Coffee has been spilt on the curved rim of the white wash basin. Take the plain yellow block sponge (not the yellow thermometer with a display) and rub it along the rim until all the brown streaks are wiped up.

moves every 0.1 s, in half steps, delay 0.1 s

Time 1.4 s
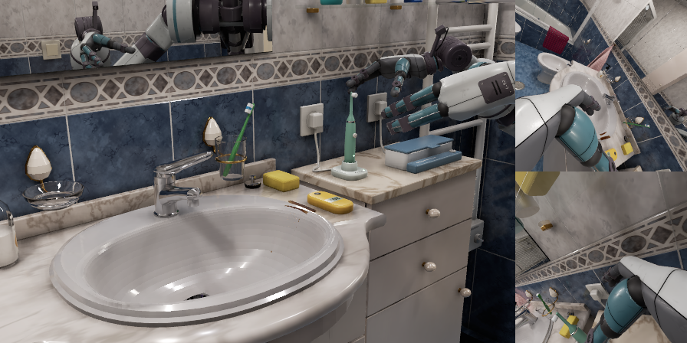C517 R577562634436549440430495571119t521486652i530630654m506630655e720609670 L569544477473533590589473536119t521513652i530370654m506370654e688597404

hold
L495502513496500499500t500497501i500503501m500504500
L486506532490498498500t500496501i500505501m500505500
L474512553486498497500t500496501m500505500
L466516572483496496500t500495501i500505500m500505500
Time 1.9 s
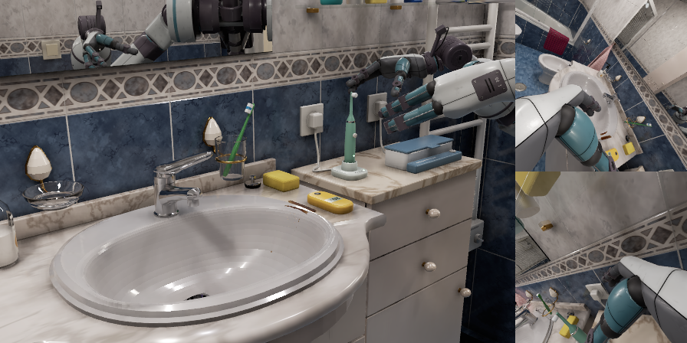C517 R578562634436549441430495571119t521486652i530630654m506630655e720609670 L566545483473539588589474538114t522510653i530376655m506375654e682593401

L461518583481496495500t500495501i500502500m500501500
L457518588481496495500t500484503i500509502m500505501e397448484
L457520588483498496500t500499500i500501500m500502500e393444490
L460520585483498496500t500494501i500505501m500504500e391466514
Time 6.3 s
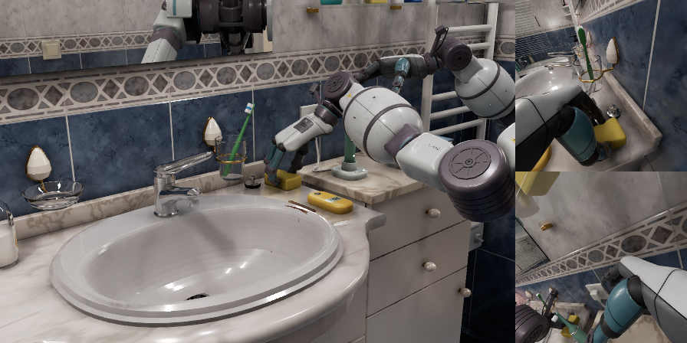C517 R577562634436549440430495571119t521486652i530630654m506630655e720609670 L513607585479594527578500562026t523464651i530420653m506415654e597582487

Lt501485497i500510498
L505484497t499499500i500502500m500503500
L509464490t498505503i500498502m500502501
L510444476t499506502i500498501
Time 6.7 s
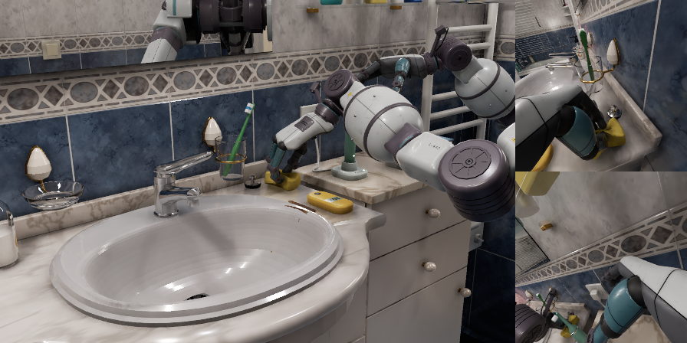C517 R577562634436549440430495571119t521486652i530630654m506630655e720609670 L514604584479594527578500562015t523457651i530425652m506419653e596582487

L512434460500498500500t499504501i500499501
L506448434498496500500t499501501m500503500e494484449
L497472413499496498500t499501501i500499501m500502500e501488430
L489494396499496498500e512496420
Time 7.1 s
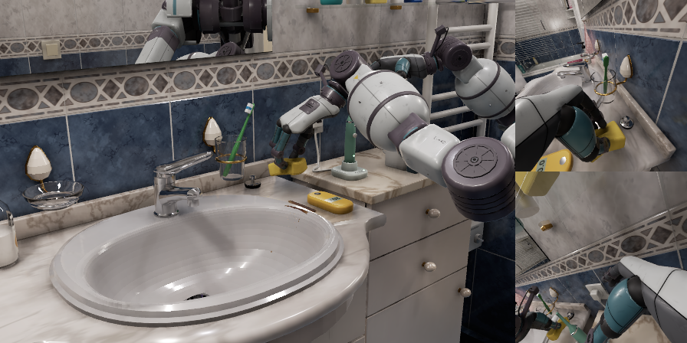C517 R578562634436549440430495571119t521486652i530630654m506630655e720609670 L515594572478594526577500564022t522464653i530423654m506420654e595579477

L487504396500496498500m500502500e518502420
L487508396498494500500i500501500e520502420
L488512398e523500423
L494520416499496498500e525504434
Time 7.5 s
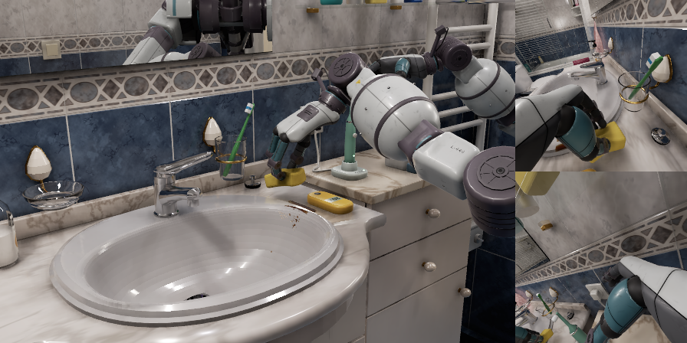C517 R577562634436549440430495571119t521486652i530630654m506630655e720609670 L512595551478594524575500566023t521464653i530423654m506420655e600579460

L500528434499496498500
L505534462499496498500
R500500502 L505526481500496500500
L503514495
